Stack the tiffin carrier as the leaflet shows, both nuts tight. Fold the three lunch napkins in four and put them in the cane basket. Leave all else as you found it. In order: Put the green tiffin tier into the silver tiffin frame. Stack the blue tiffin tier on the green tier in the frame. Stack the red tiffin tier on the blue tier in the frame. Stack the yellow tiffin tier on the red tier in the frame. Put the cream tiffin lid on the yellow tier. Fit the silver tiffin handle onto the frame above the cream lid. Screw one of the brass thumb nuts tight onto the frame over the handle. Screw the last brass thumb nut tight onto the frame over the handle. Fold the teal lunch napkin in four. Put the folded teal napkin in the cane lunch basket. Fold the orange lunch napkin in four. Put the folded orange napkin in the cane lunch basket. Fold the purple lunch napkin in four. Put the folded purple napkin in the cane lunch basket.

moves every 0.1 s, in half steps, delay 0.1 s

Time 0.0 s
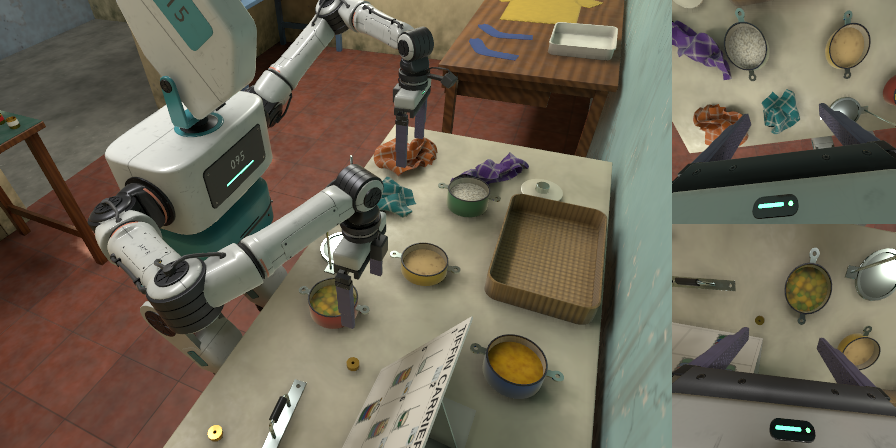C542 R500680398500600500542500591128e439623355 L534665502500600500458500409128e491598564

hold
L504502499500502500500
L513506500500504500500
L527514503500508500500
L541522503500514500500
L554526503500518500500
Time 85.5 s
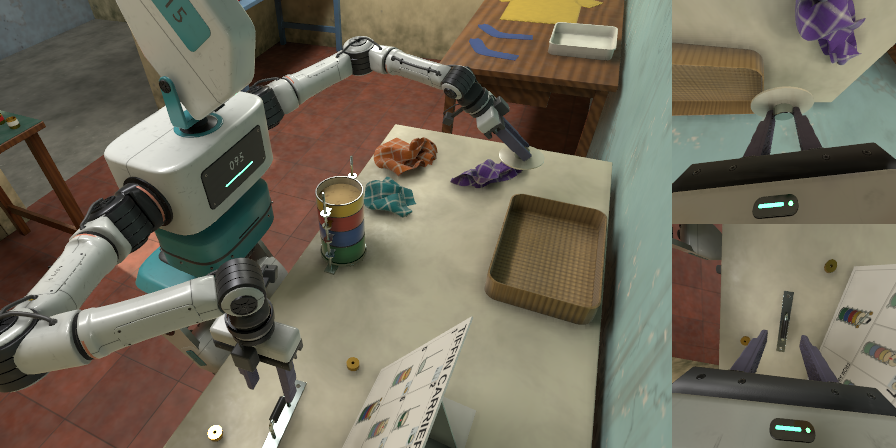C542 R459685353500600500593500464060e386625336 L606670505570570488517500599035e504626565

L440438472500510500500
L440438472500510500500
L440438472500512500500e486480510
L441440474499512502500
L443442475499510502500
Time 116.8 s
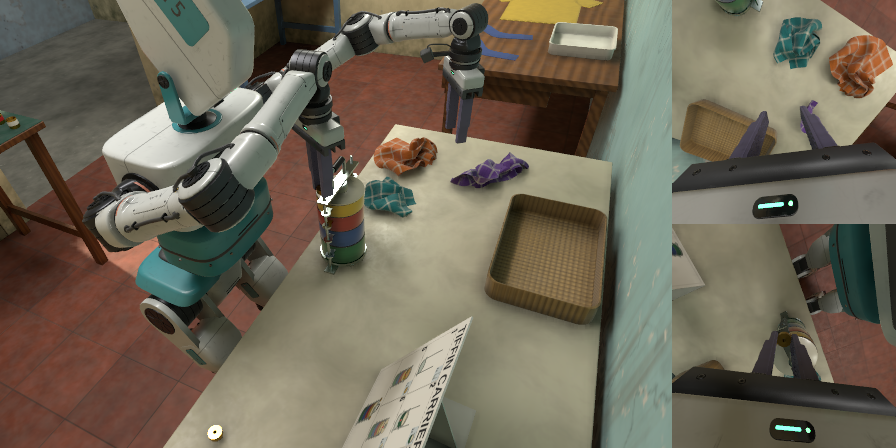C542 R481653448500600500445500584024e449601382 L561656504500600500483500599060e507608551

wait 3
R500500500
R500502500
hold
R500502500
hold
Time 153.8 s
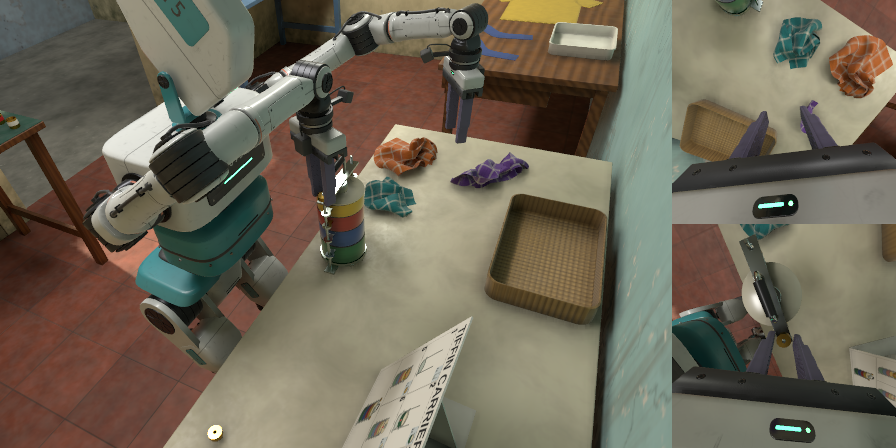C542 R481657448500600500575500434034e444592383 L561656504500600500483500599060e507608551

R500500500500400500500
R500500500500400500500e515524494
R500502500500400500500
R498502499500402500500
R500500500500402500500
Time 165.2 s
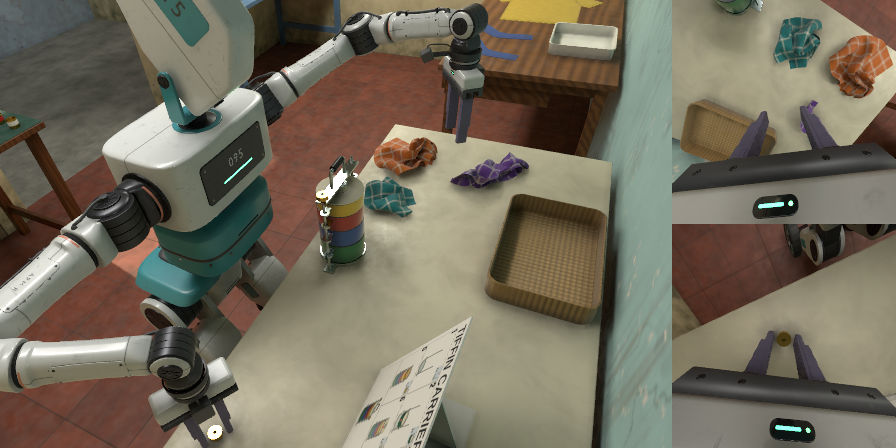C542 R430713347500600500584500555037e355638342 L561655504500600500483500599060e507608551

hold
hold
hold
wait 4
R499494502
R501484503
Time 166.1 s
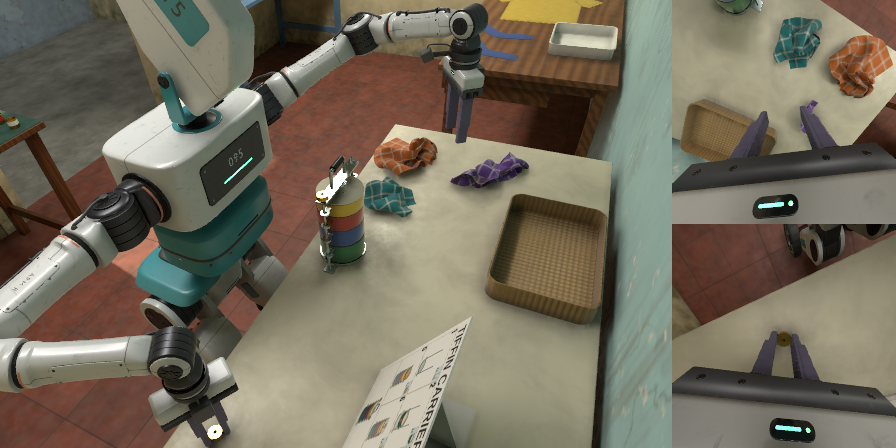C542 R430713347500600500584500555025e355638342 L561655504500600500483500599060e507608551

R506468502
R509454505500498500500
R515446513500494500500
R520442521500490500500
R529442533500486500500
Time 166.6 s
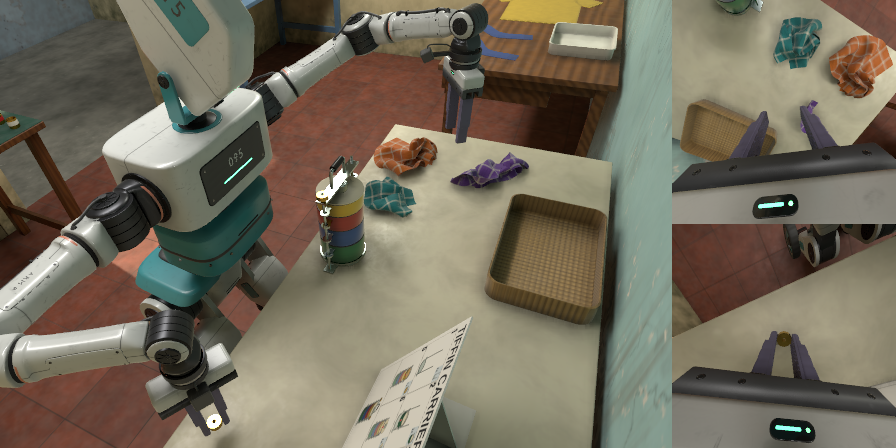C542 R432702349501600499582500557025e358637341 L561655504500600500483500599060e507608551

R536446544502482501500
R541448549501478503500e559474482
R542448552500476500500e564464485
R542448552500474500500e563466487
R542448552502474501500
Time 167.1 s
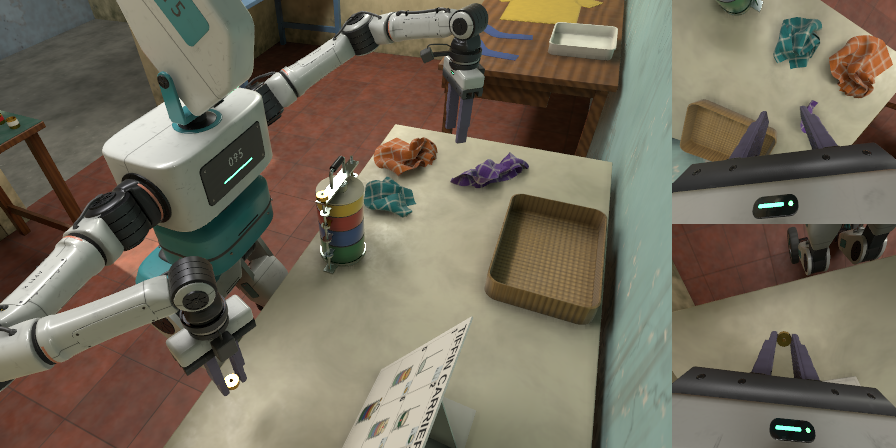C542 R442687362500600499569501572025e374629337 L561656504500600500483500599060e507608551

R544448552502476501500
R545446555500476500500
R545448555500474500500
R544450552501476498500
R542448552501476498500e564458517
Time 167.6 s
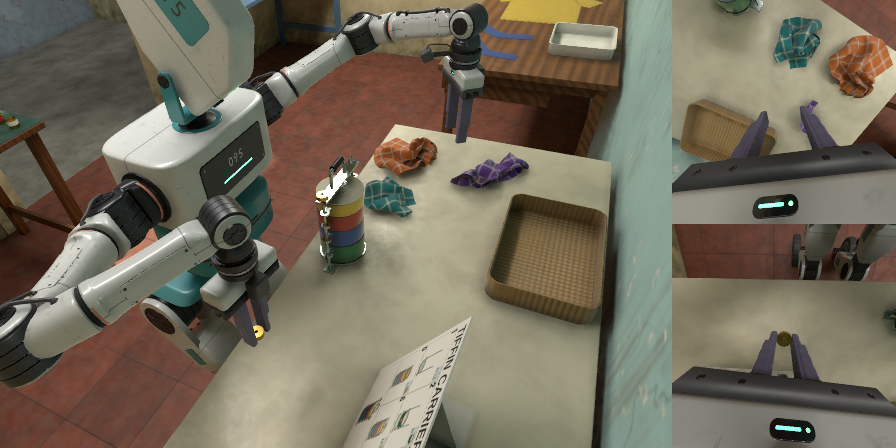C542 R455672377500600499549501587025e395620337 L561656504500600500483500599060e507608551

R542448552500476500500e565456521
R544448552500476500500e565460526
R544448552503476499500e562464529
R542448552503476499500
R542448552500476500500
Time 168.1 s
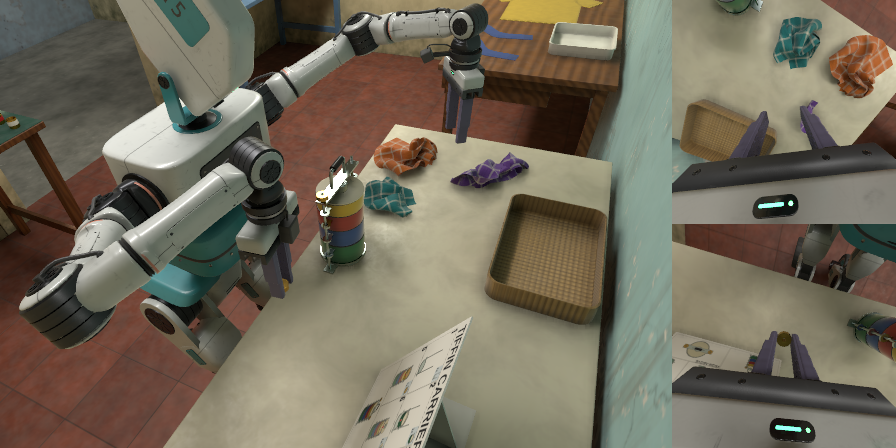C542 R466657392500600500528500596025e413608345 L561655504500600500483500599060e507608551

R544448552500474500500e553454545
R543448554500474500500e542448550
R539452549501478498500e539458547
R533460540501482498500e530466542
R524472529501486498500e516470533
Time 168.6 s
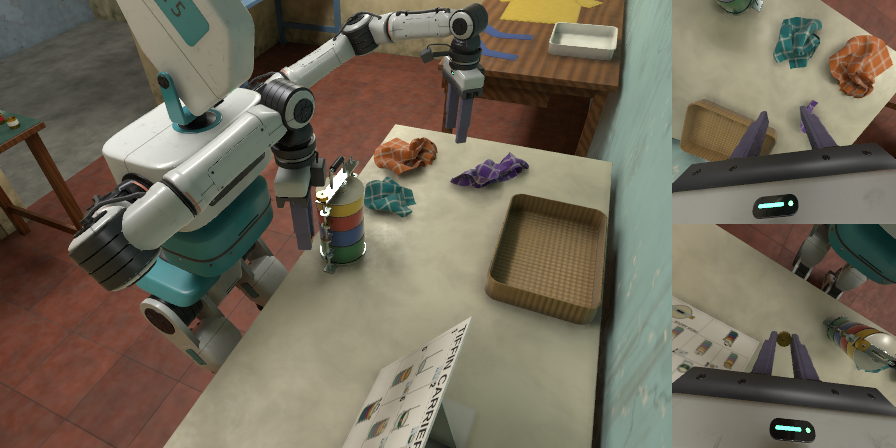C542 R477643406500600500505500600025e426597358 L561655504500600500483500599060e507608551

R513484517501492498500e506478521
R506492508500496500500
hold
hold
hold
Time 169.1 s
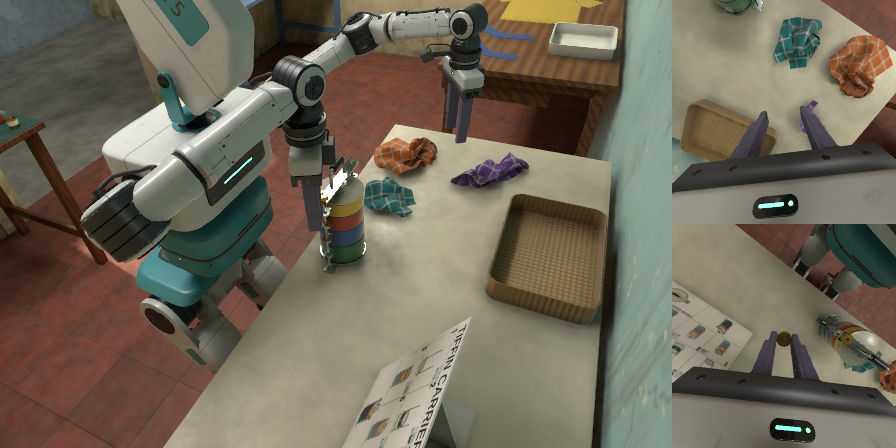C542 R480640409500600500499500600025e427594361 L561656504500600500483500599060e507608551

B500500501
B500500509
B500500524
L499500504 B500500540
R501500503 B500500553
B500500562
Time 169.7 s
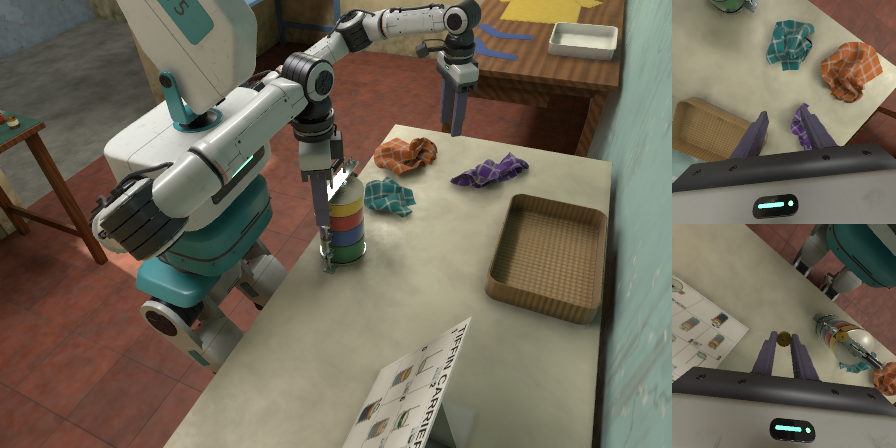C542 R485640416500600500490500600025e439594365 L558656518500600500474500597060e497608563

L499500502 B500500566
B500500564
L500500500500498500500 B500500559
B500500549
B500500535
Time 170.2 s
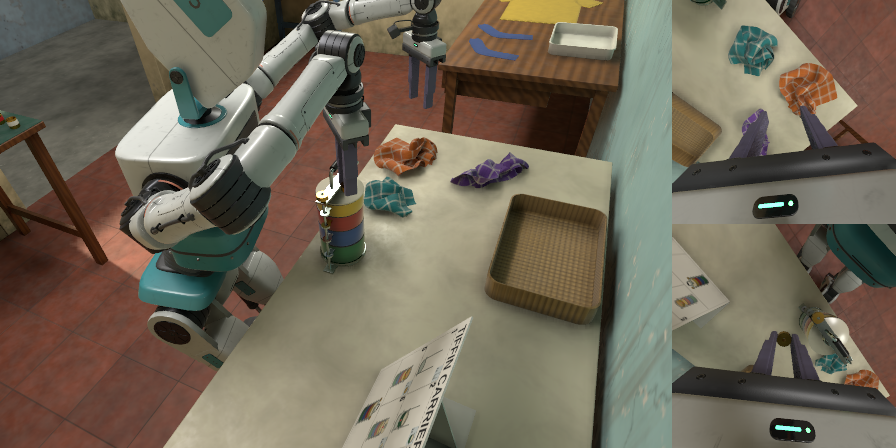C542 R496640438500600499467500594025e463594376 L542656554500600500451500587060e473608582

L501500498 B500500518
L501500496
L502498494500502500500
hold
L499500502
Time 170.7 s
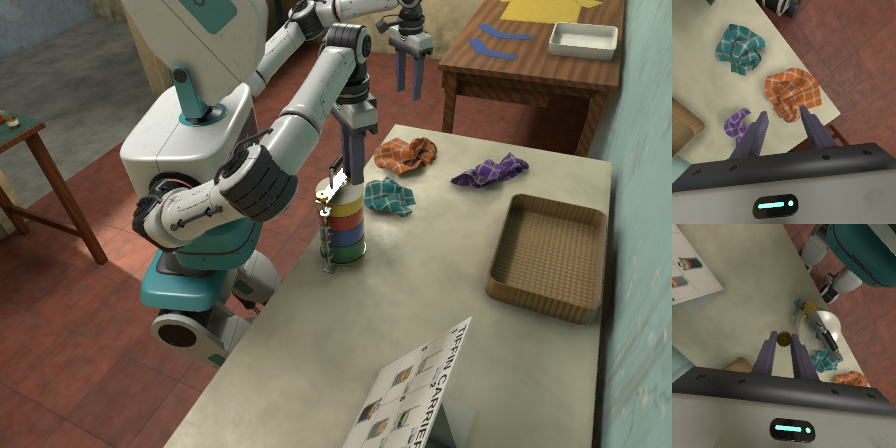C542 R498640442500600500463500593025e466594378 L539655559500600500448500585060e470608584

hold
hold
hold
R501498511500496500500
R504498525500492500500
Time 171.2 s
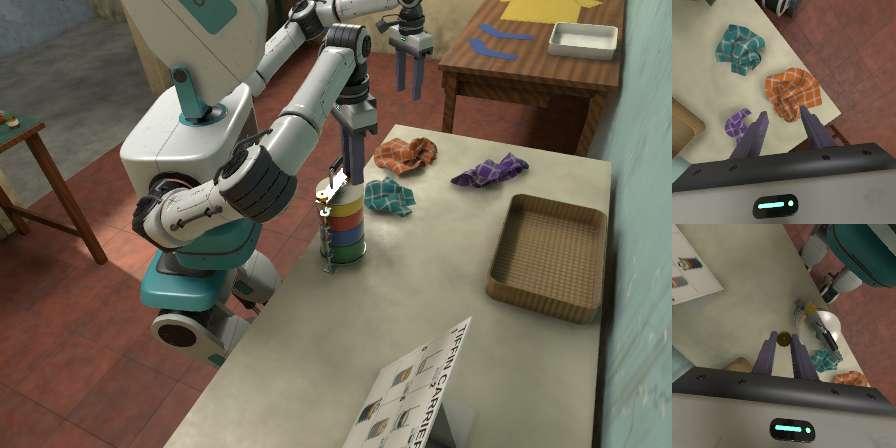C542 R498640443500600500461500592025e467594378 L539655560500600500448500585060e470608584

R508496547500484500500
R508494564500478500500
R511494575500474500500
R511494582501472498500e520492574
R506496584501472498500e515492577
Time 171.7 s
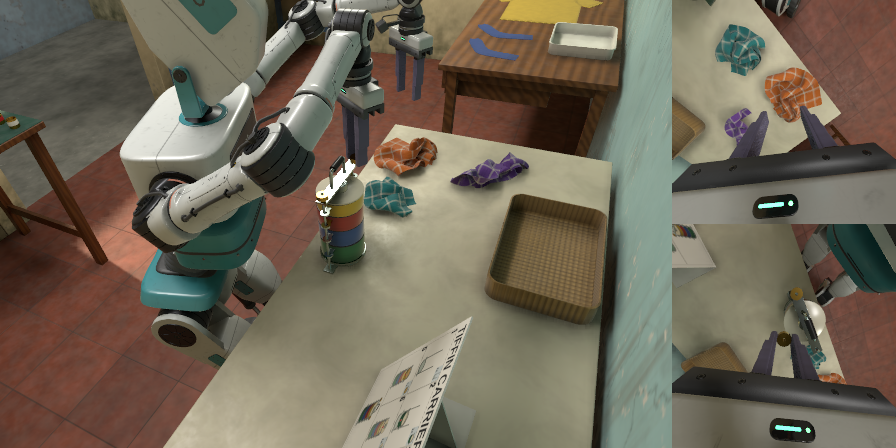C542 R500639461500600499443500582025e473592395 L539655560500600500448500585060e470608584

R499498584503474499500e513496576
R492506580502478501500e510502566
R486514569500482500500
R485520550501486498500
R490522530503492499500
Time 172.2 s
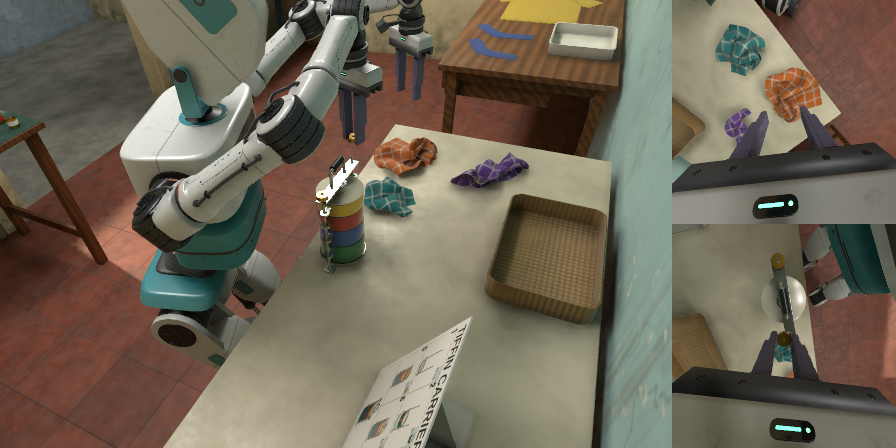C542 R498642481500600499427501568025e475593412 L539655560500600500448500585060e470608584

R493520515
R496514505
R499506502
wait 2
R500502500
R500506500
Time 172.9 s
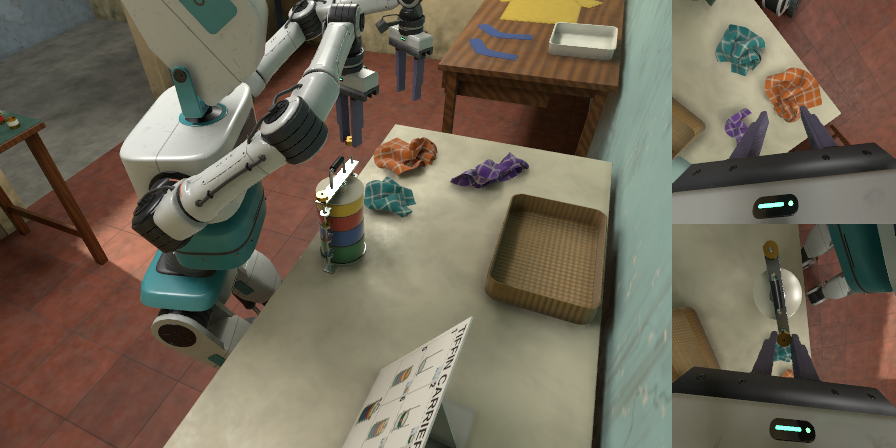C542 R497644483500600500427500568025e476594413 L539655560500600500448500585060e470608584

R500512500
R501516498
R501520498
R500522500
R498520499
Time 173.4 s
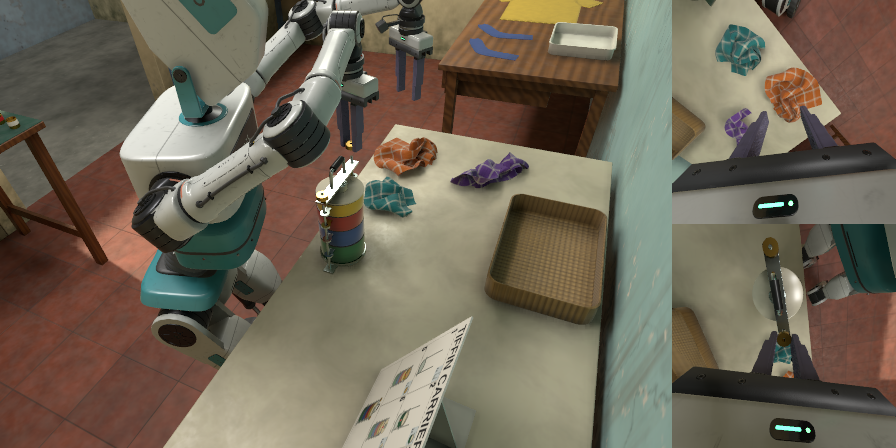C542 R497649483500600500427500568025e477596412 L539655560500600500448500585060e470608584

R498516499
R500512500
R500510500
R500508500
R500506500
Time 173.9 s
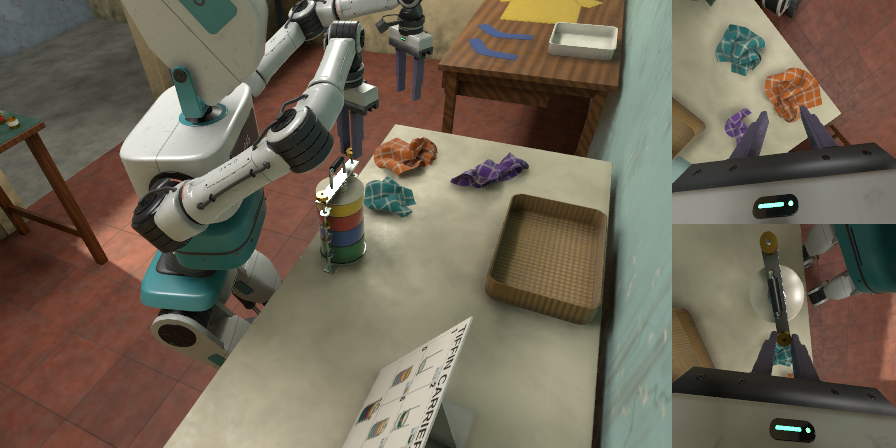C542 R497653483500600500427500568025e478598411 L539655560500600500448500585060e470608584

R500504500
R500502500
hold
hold
R500502500
hold
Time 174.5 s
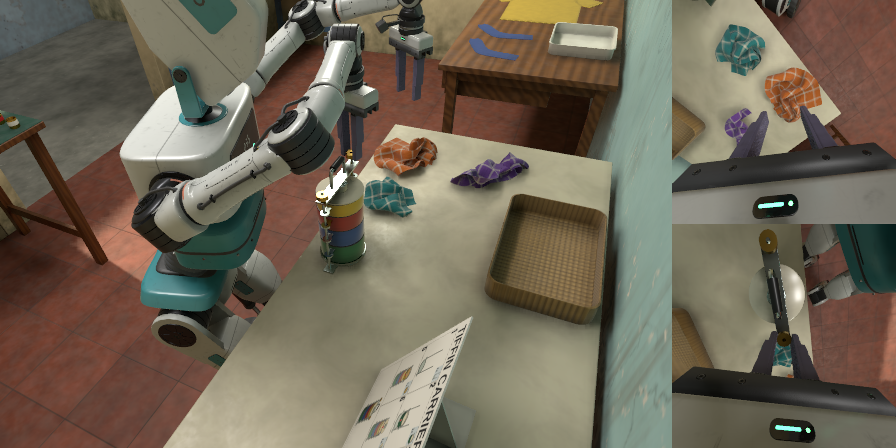C542 R497654483500600500427500568025e478598411 L539655560500600500448500585060e470608584

R500504500
R500506500
R500508500
R500508500
R500508500
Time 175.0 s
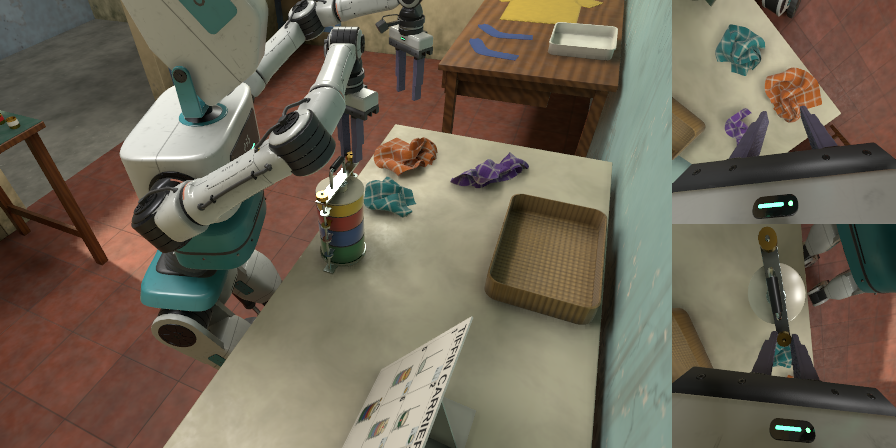C542 R497655483500600500427500568025e479599411 L539655560500600500448500585060e470608584

R500506500
R500504500
R500502500
R500502500
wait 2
R500502500500542500500e491484503
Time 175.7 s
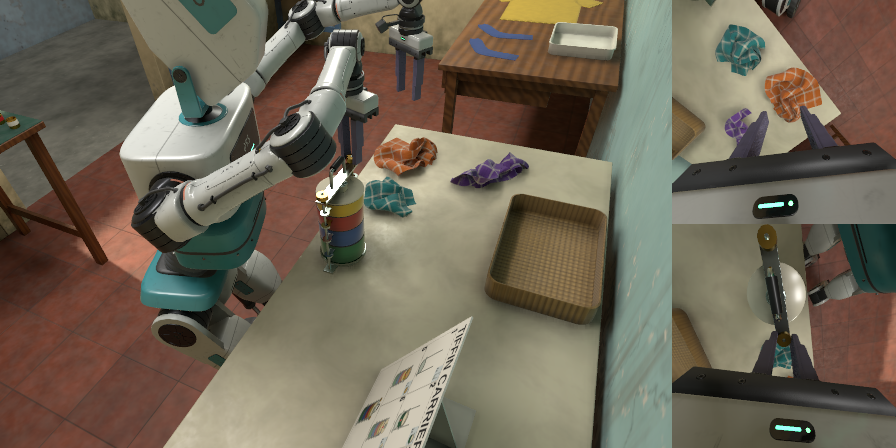C542 R497656483500600500430500571024e479599410 L539655560500600500448500585060e470608584

R500502500500584500500
R500502500500598500500
R500502500500600500500e484474503
R500502500500600500500
R500502500500600500500
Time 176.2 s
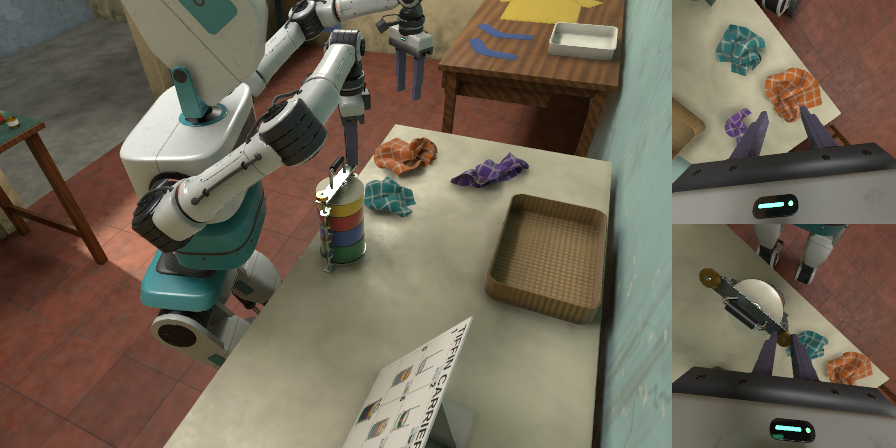C542 R497656482500600500507500600024e475592411 L539655560500600500448500585060e470608584

R500502500500600500500e480474508
R500502500500600500500
R500502500500600500500
R500502500500600500500e477472511
R500502500500600500500
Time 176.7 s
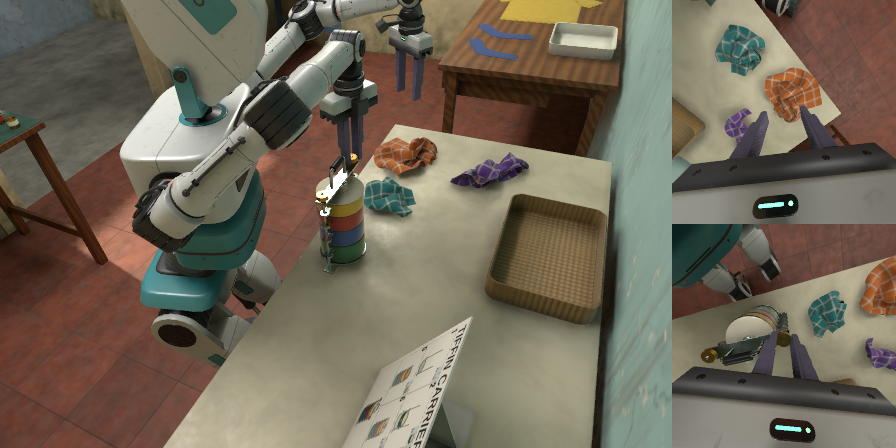C542 R497656482500600500586500551024e469585413 L539655560500600500448500585060e470608584

R500502500500600500500
R500502500500600500500e473474518
R500502500500600500500
R500502500500600500500
R500502500498598499500
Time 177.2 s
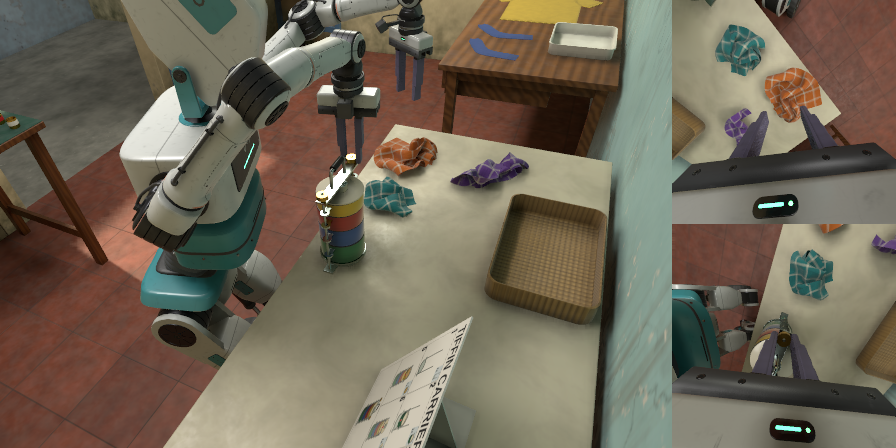C542 R497656482500600500591500459024e462578417 L538655560500600500448500585060e470608584

R500502500500598500500e468476527
R500502500500600500500
R502502501498600499500e481488519
R502502501498600499500e494498506
R502502501498600499500e496498505
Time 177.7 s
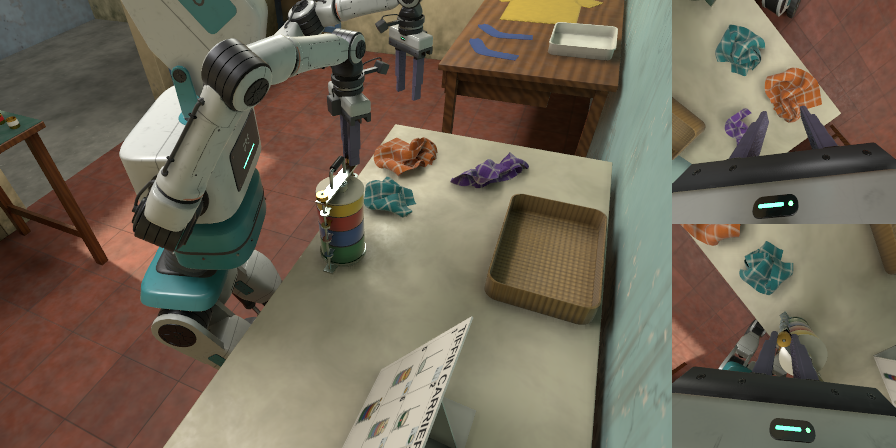C542 R497656482500600500519500402024e456574422 L538655560500600500448500585060e470608584

R502502501498600499500e499500502
R502502501498600499500e502502501
R502502501500598500500e503502499
R502502501498598499500e500500500
R502502501498600499500e499500504
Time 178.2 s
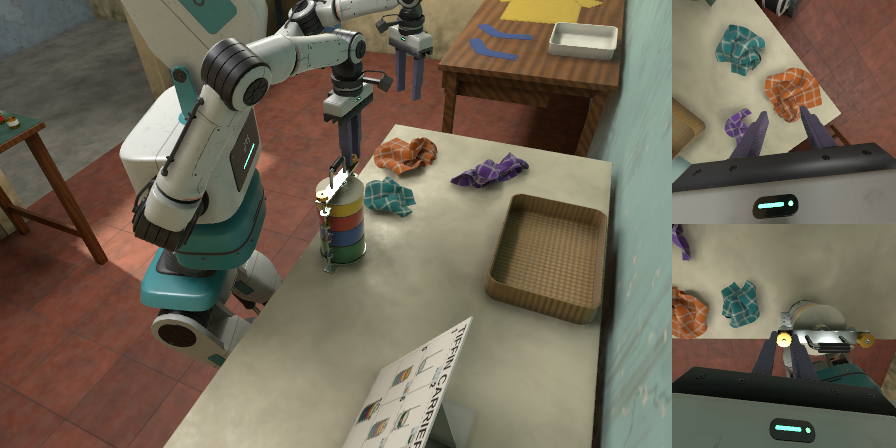C542 R497657483500600500424500435024e455574422 L538655560500600500448500585060e470608584

R502502501500600500500e500502500
R502502501500600500500e500502500
R502502501500600500500
R502502501500592500500
R500502500498556499500
